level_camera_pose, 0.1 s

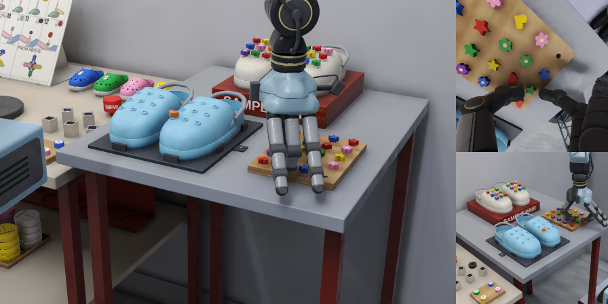R 108 521 1148, 0 100 0, 14 0 -99, 24, tips 0 -25 158, 30 122 159, 0 22 160, -30 122 159. Camera 1386, 1 40 92, 100 -1 0
R527630537500600500514500401024t500500500i500500500m500500500r500500500

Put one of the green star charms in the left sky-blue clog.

R527630537500600500514500401020t500502500i500503497m500496500r500503497
